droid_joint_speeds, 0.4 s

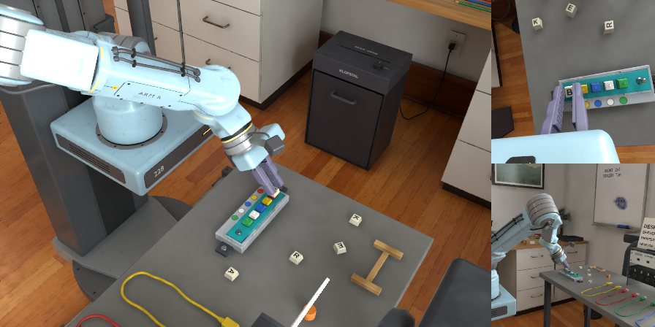R joints -109 -54 -96 141 -131 57 -104, 489 -60 871, 63 1 -78, 1 -100 -1, 13. Torso joints 426. Camera 820 -597 1529, -42 59 -69, 81 58 0

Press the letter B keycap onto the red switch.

[-0.03, -0.02, -0.04, 0.01, -0.06, 0.02, 0.03, 0.88, -0.001]
